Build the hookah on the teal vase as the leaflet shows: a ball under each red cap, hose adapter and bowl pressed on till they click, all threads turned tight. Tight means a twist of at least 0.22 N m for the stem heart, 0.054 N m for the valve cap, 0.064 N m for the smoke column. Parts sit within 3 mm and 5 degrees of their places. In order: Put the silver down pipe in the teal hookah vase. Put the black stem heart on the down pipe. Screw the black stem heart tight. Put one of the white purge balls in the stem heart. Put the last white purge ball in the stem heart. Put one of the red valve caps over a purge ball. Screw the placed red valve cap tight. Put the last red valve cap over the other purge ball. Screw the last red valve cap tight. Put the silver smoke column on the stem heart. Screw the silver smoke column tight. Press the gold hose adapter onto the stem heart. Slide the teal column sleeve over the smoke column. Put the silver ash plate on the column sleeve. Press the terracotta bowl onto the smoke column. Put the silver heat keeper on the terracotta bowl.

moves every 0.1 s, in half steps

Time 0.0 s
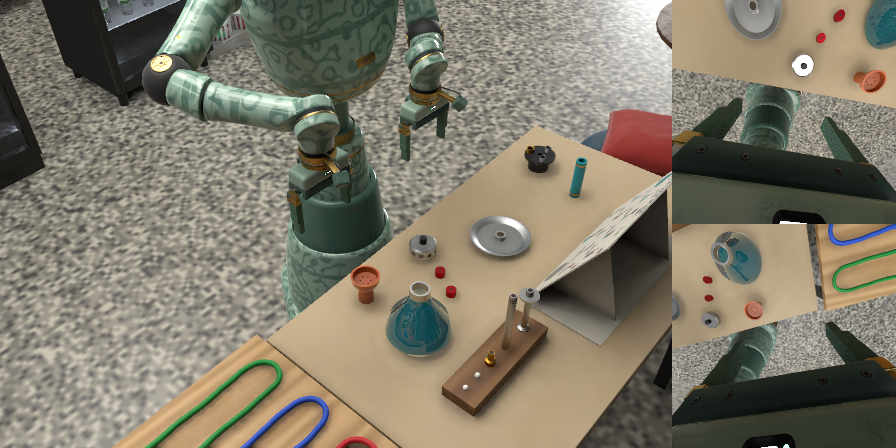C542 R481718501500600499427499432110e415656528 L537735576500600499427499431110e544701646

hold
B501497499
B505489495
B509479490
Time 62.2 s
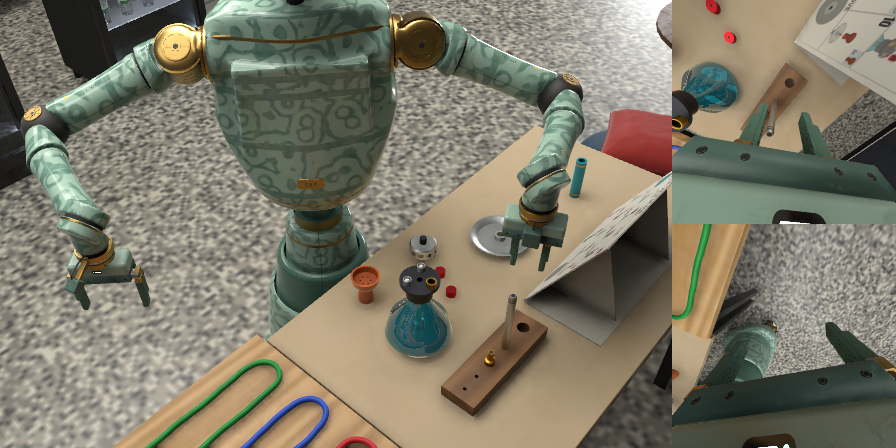C542 R375751479499600499400499499110e342687543 L581748493499600500593501464044e604694559

L485542601500510498500e529446575
L449546602500512500500e518456555
L433548596502510500500e509476538
L427552593502510500500e501502530
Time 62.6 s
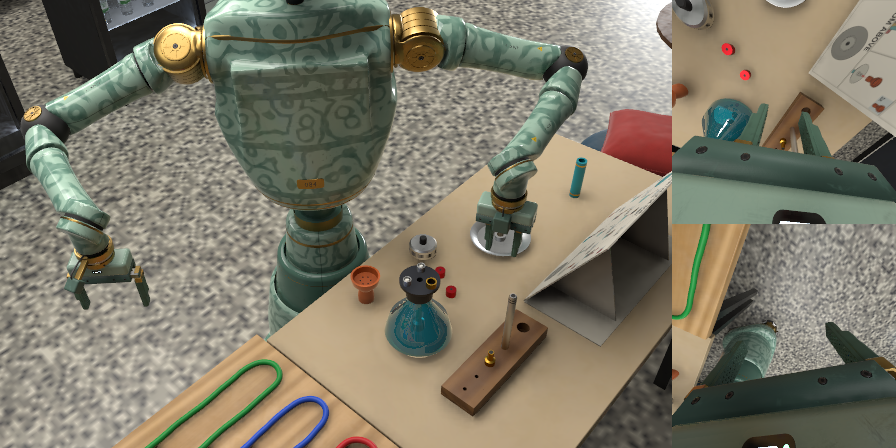C542 R375752479499600499400499499110e342687543 L570758513501600500590499457044e608685572

L425554589500510502500e491528530
L423556583500508502500e481556535
L422562575500508502500e467580539
L424572567502508500500
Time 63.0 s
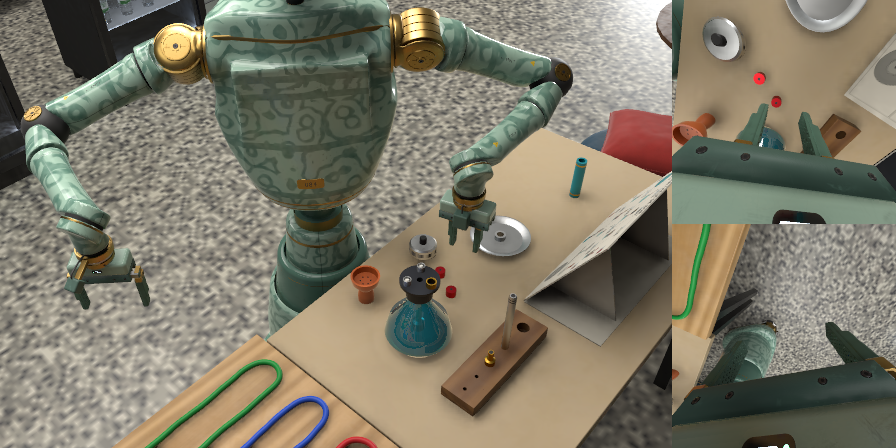C542 R375751479499600499400499499110e342687543 L554772530500600500587500451044e605696579

L432580560502508500500
L453576542500506500500
L473566523500504502500
L488540510
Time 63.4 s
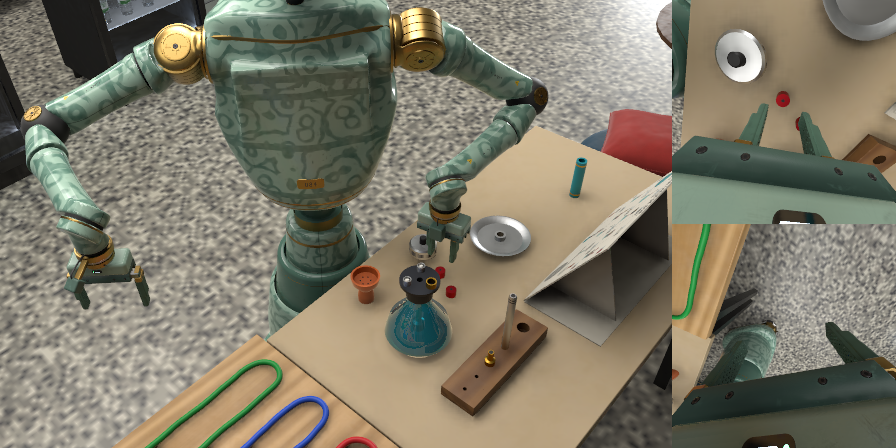C542 R375751479499600499400499499110e342687543 L545787538499600500585501447044e595711586

hold
hold
hold
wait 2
L502500498
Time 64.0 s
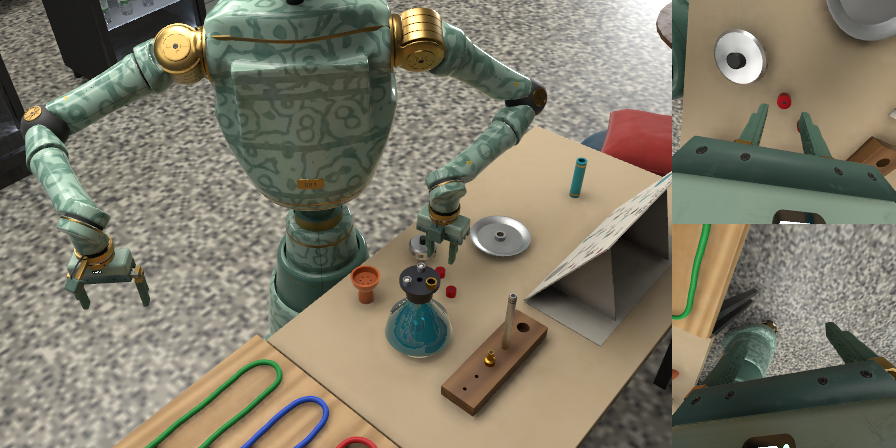C542 R375751479499600499400499499110e342687543 L545788538499600500585501447044e595712586

hold
hold
hold
L498516502498500498500
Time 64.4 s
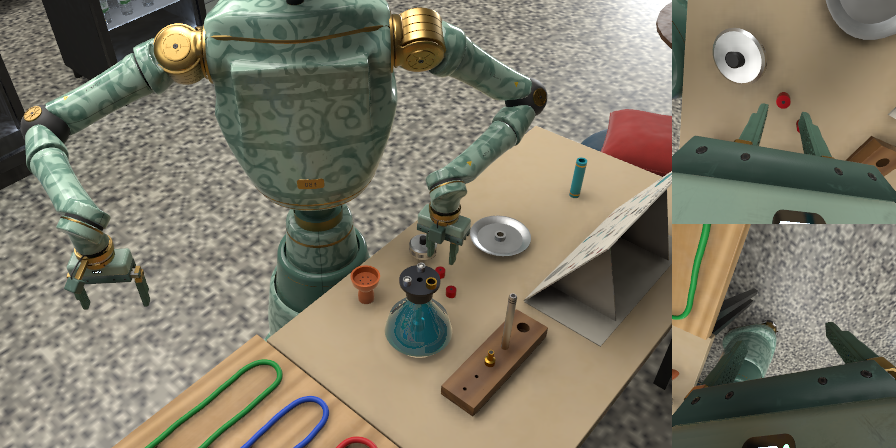C542 R375751479499600499400499499110e342687543 L545788537499600500585501447044e595712586

L498534502e480522511
L500542502e478524511
L500542500e480520507
L500540500
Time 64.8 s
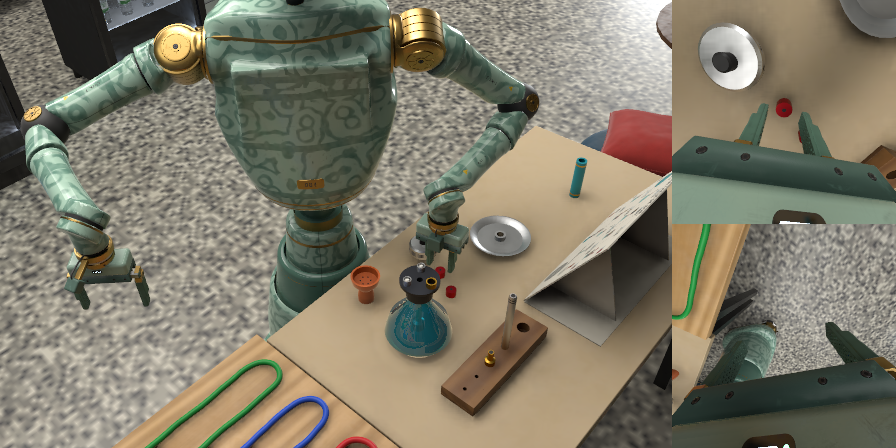C542 R375751479499600499400499499110e342687543 L545795538500600500585500448044e591716588

L500536502
L500522502
L500506500
hold
hold
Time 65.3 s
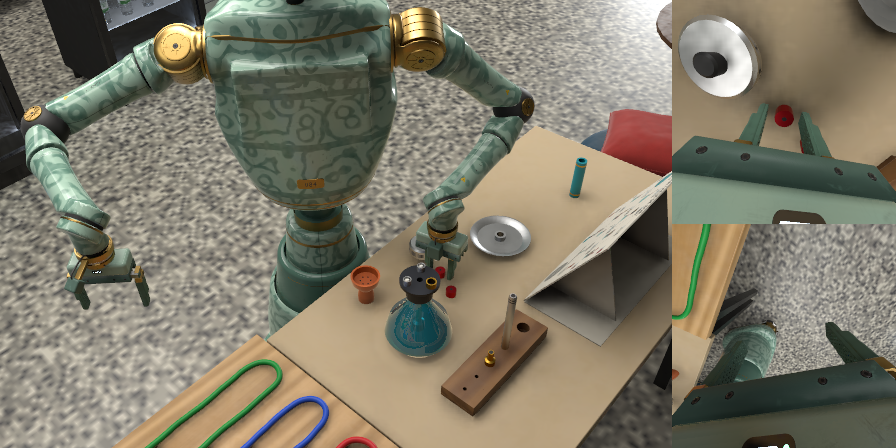C542 R375751479499600499400499499110e342687543 L545801538500600500585500447044e589718588

L500500500500500500476
hold
hold
hold
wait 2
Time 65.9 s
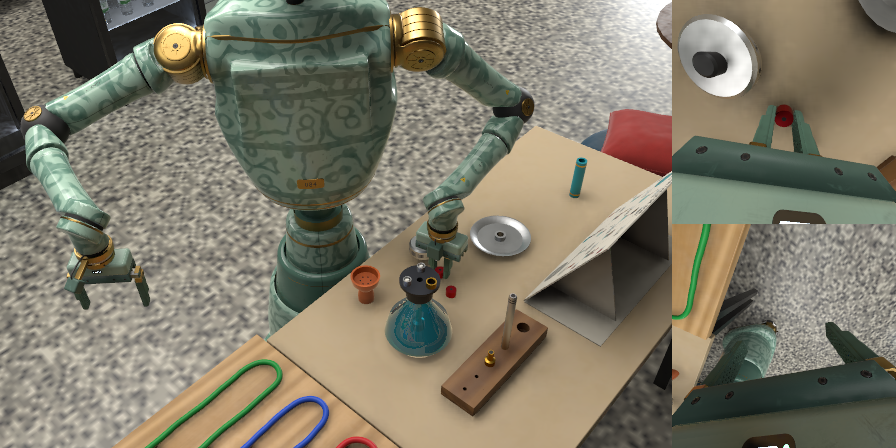C542 R375751479499600499400499499110e342687543 L545801538500600500585500447024e589718588

L500476500500496500500
L504450498500488500500
L518426489500472500500e528468499
L533410479502458500500e534458493
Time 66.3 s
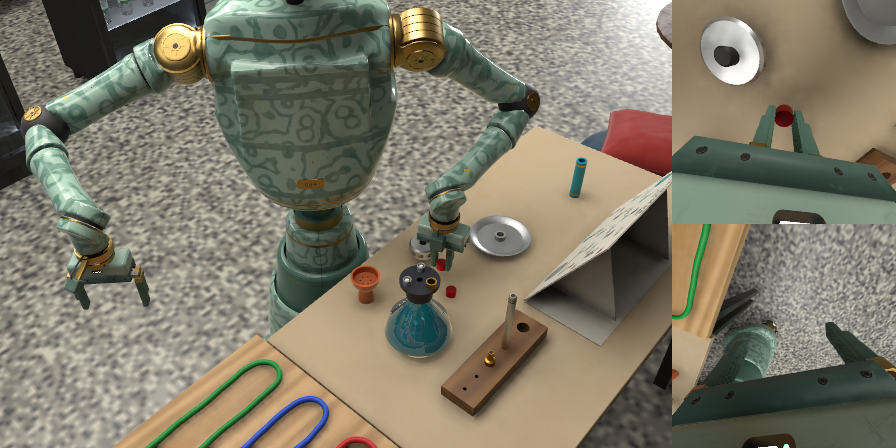C542 R375752479499600499400499499110e342687543 L546792537500600499590500457024e592714588

L549406464502448500500
L560414454500442498500
L570422448500436498500
L574428443502434500500e537434471
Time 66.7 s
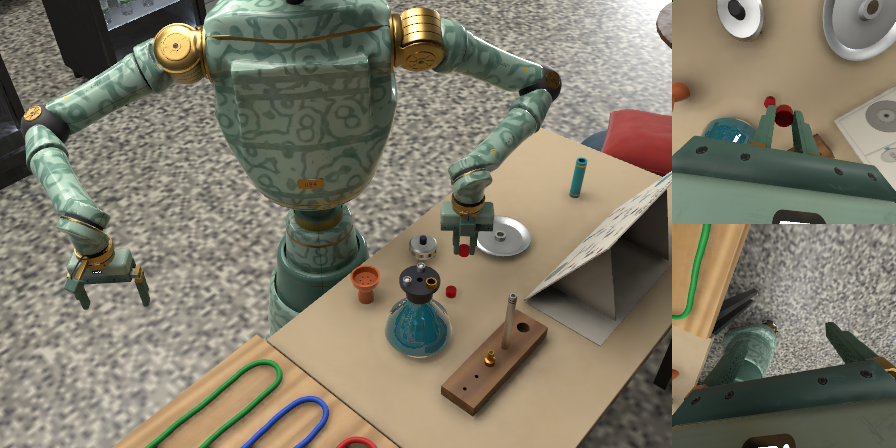C542 R375751479499600499400499499110e342687543 L558773528500600499600500497024e602701583

L576432437500432500500e529440471
L576436433500430498500e525446469
L576440429500428498500e519452463
L572442426500428498500e515460459
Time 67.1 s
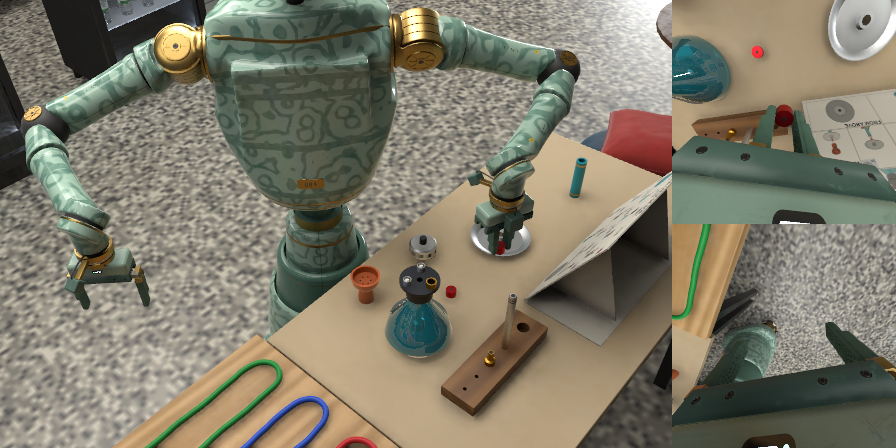C542 R375751479499600499400499499110e342687543 L574759514500600500588500547024e607689577

L563440420500428498500e508474454
L549440418498426498500e498500450
L511444420498426498500e486532442
L464452427498426498500e475546427
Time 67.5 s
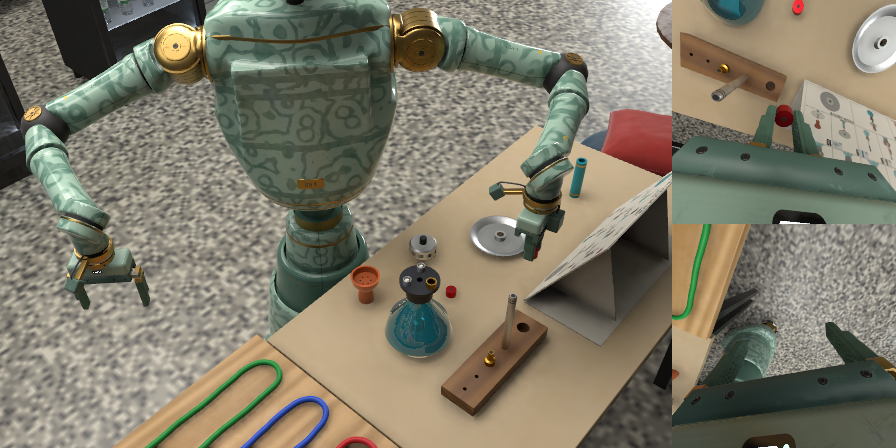C542 R375751479499600499400499499110e342687543 L584747497500600500551500586024e607688566

L420464451498428498500e473538427
L395480478498428500500e476528439
L384492500498430500500e476526447
L384498512500432500500e472524449
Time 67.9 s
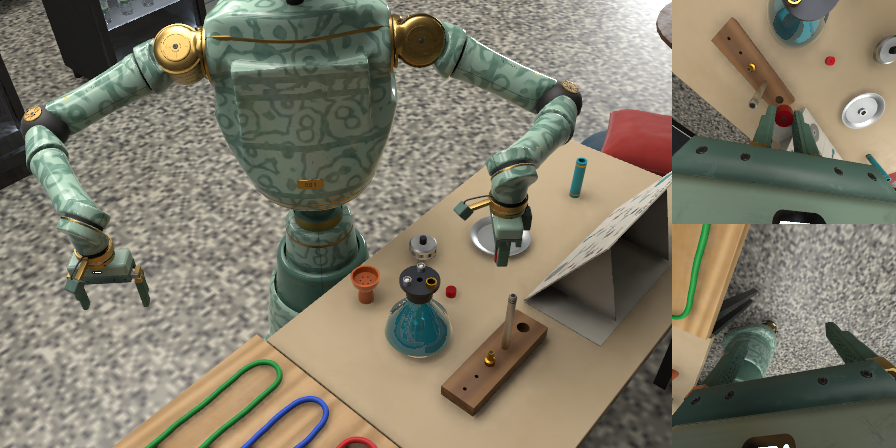C542 R375752479499600499400499499110e342687543 L563742491501600499501500600024e602696552

L385504518500436500500
L385508522498438502500
L389512526498442502500
L397514526500448502500
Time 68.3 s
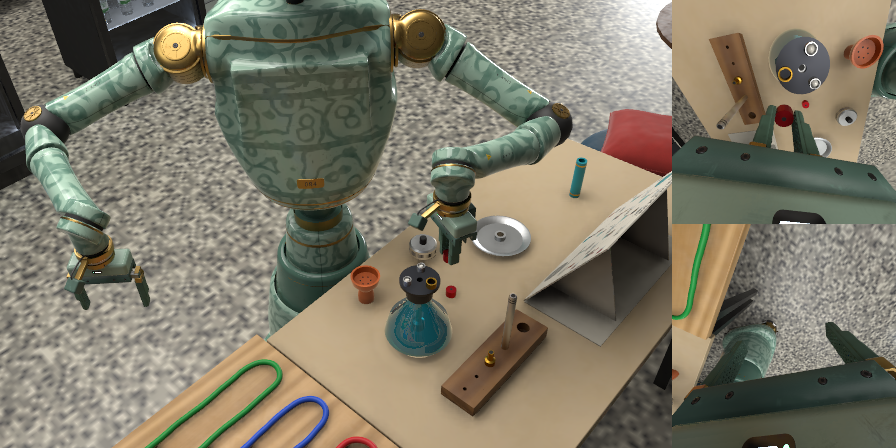C542 R375752479499600499400499499110e342687543 L539744495501600499457501590024e594700540

L421516521500460502500
L445516516500474502500
L472510509500486500500
hold
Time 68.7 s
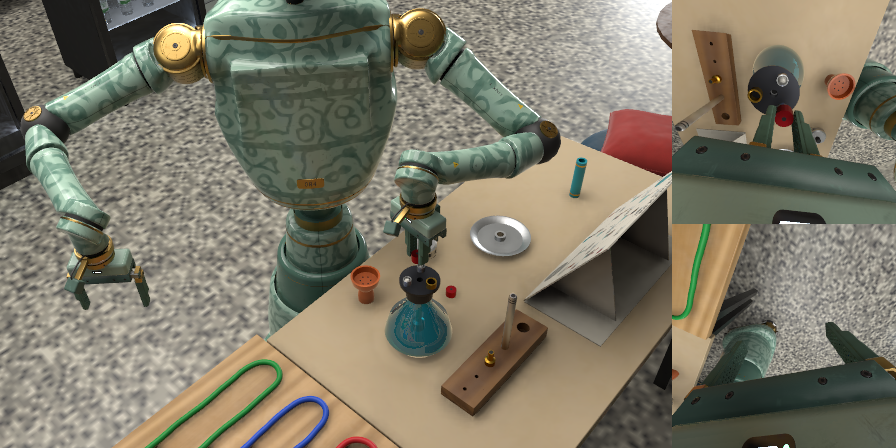C542 R375751479499600499400499499110e342687543 L526747498500600500439501579024e588704534

hold
hold
L506506504500500502500e502510512
L512512508
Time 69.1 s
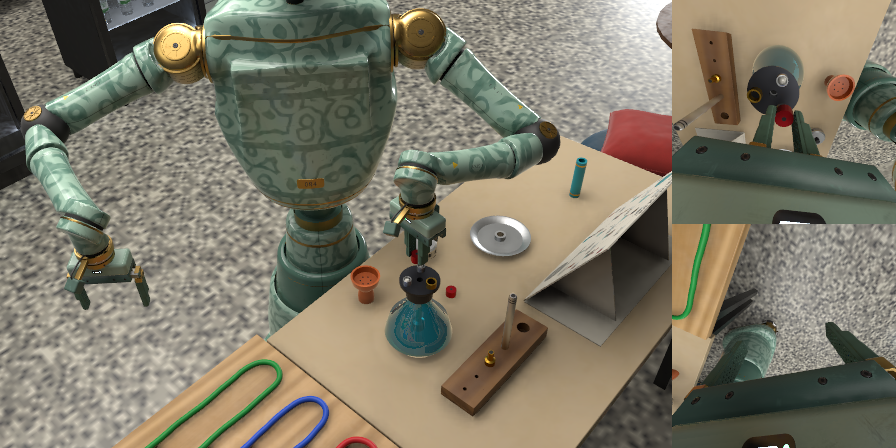C542 R375752479499600499400499499110e342687543 L526747498500600500438500579024e588704535

L514512508
L510510506500500500500
L504512504
L500514500
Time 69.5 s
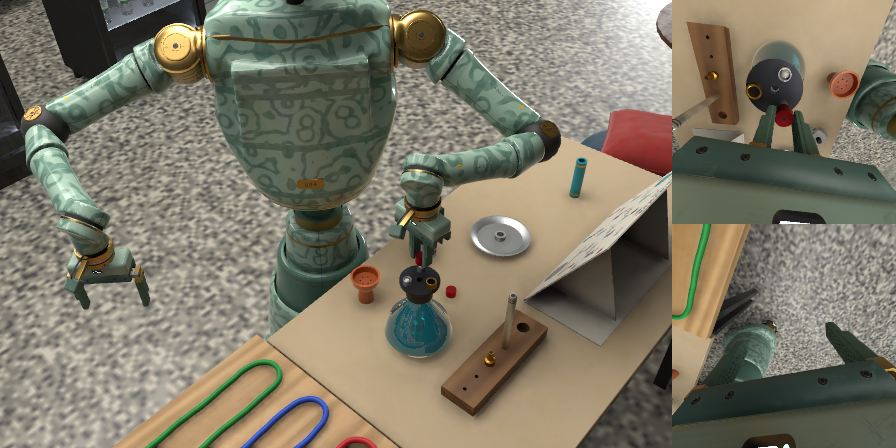C542 R375751479499600499400499499110e342687543 L528750500500600500438500579024e590706538

L500516500
L500518502
L500518502
L500518502
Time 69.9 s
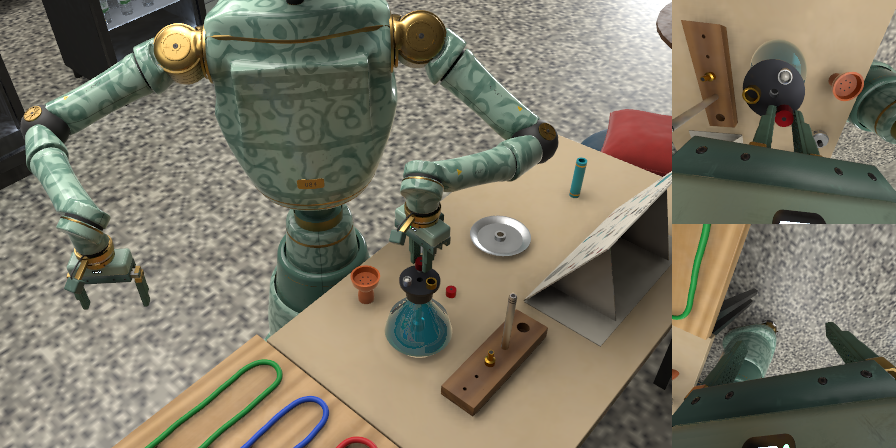C542 R375751479499600499400499499110e342687543 L528754500500600500438500579024e589708539

L500512500
hold
hold
L500504502502546502500e496510506
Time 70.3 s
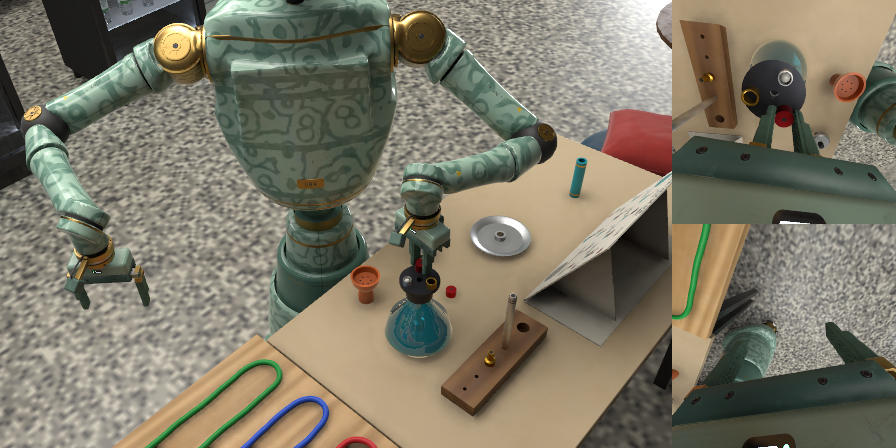C542 R375751479499600499400499499110e342687543 L528755499500600500438500579024e589708540

L500504502502592502500
L500504502500610502500
L500504500500612500500e492514508
L500504500500614500500
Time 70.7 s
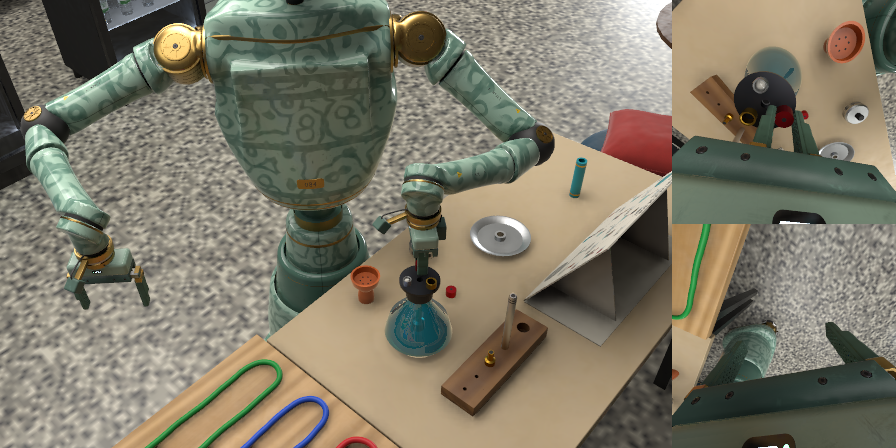C542 R375751479499600499400499499110e342687543 L528755499500600500507500600023e588711541

L500504500500612502500
L500504500502612502500e492516506
L500502500502612500500
L500502500500614500500
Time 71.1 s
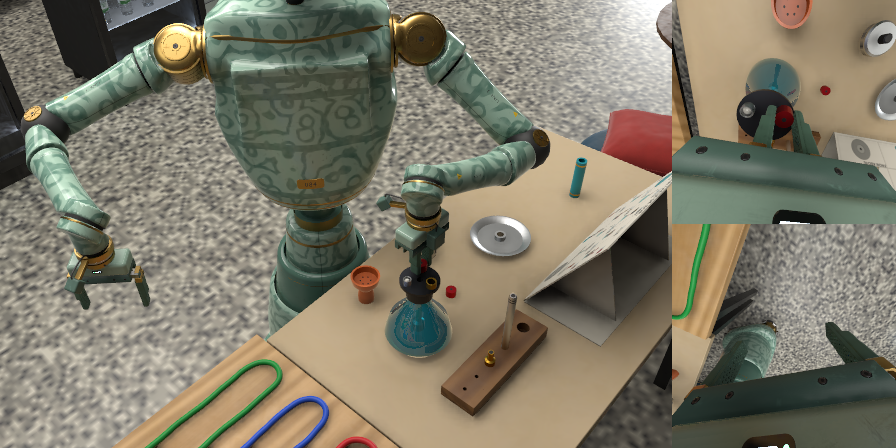C542 R375752479499600499400499499110e342687543 L528755499500600500578500562023e586713542

L500502500500612502500e490518510
L500502500500612502500
L500502500500612502500
L500502500500612502500e486518510
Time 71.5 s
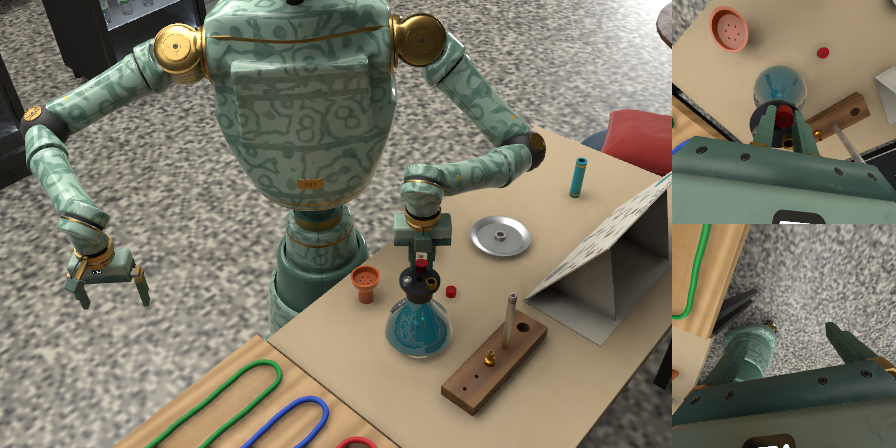C542 R375751479499600499400499499110e342687543 L529755499500600500599500485023e585716543

L500502500500612502500
L498502500500612502500
L498502500500612502500e484520509
L498502500500612502500
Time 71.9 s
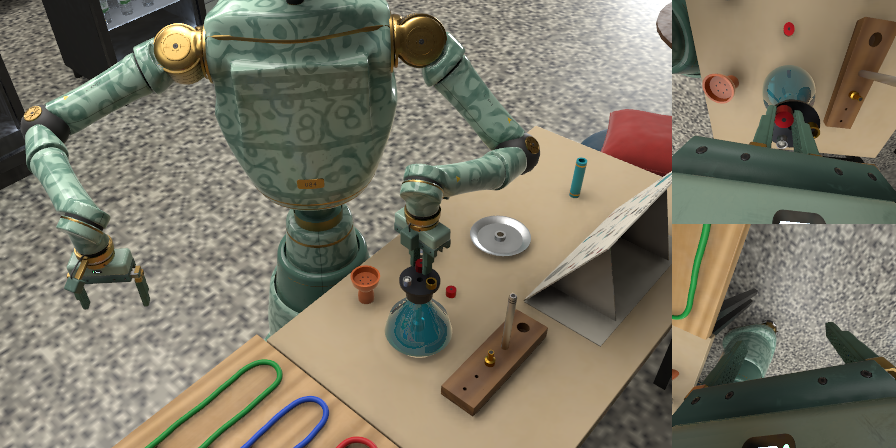C542 R375751479499600499400499499110e342687543 L529756499500600500564500423023e582719545

L498502500500606502500e482520511
L498502500500566502500
L498502500500526500500
hold
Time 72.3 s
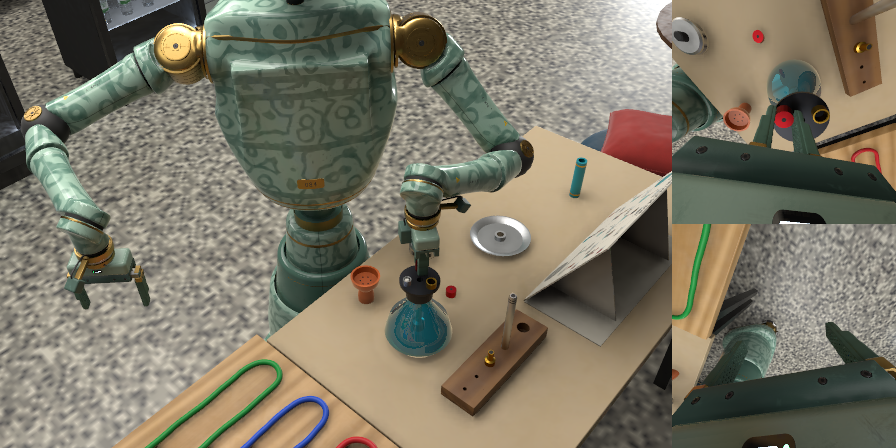C542 R375751479499600499400499499110e342687543 L529756500500600500509500400023e580722546

hold
L498502500500500502511
hold
hold
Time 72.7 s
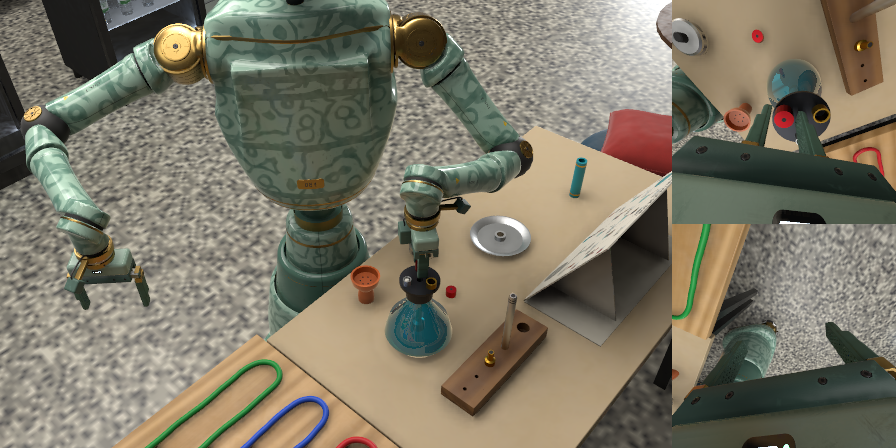C542 R375752479499600499400499499110e342687543 L528756499499600500509500400034e580722547

hold
L500498500500492500500
L500498500500456498500
L502500500500418498500e510488494
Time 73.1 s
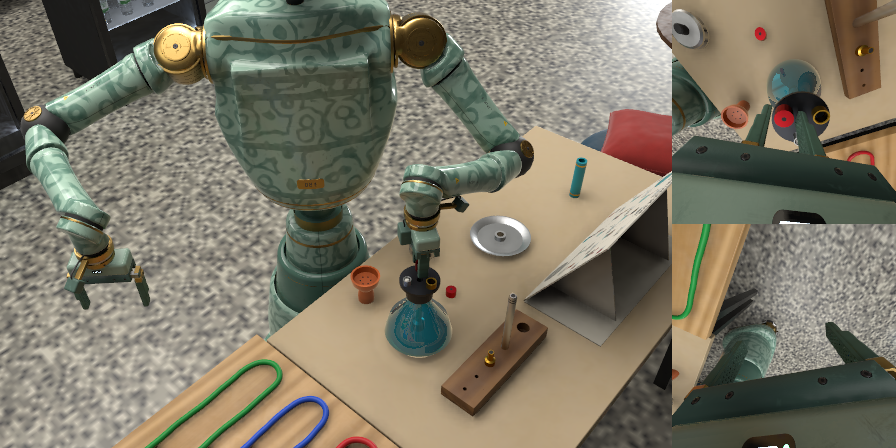C542 R375751479499600499400499499110e342687543 L528756499500600500522500402034e581721546

L502500500500400500500
L500498502500396500500
L500498502500396498500e512484492
L500498500500396498500
